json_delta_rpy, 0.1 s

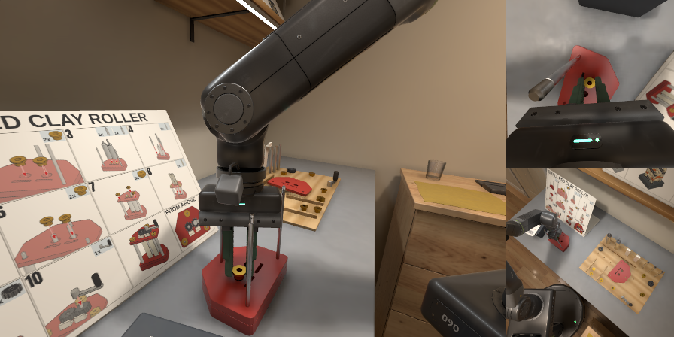R 513 -139 53, 0 10 -100, 98 -20 -2, 20. Base. Camera 561 150 291, -20 -94 -28, -98 19 4

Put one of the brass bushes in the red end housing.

{"arm": {"position": {"x": 0.0, "y": 0.1, "z": -1.2}, "grip": 0.00}}
